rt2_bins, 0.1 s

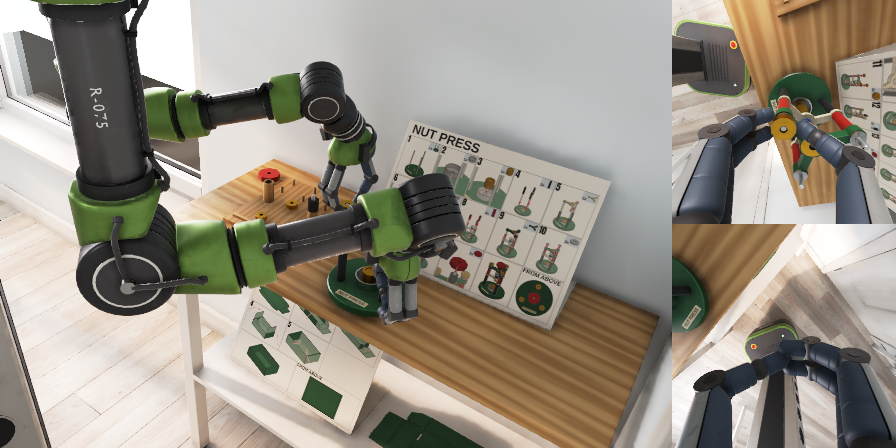R 422 -255 177, 0 0 -100, -28 -96 0, 0, tips 0 -4 128, 12 4 130, -12 5 130. L 515 9 200, -1 -1 -100, 100 4 -1, 23, tips 0 22 145, 12 -19 147, -12 -18 146. Base. Camera -32 -770 770, 47 69 -55, 85 -52 7

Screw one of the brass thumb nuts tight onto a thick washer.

0 128 128 128 128 128 128 255 128 128 128 128 128 128 128 128 128 128 128 128 128 128 163 209 128 128 128 128 128 128 128 128 128 128 128 128
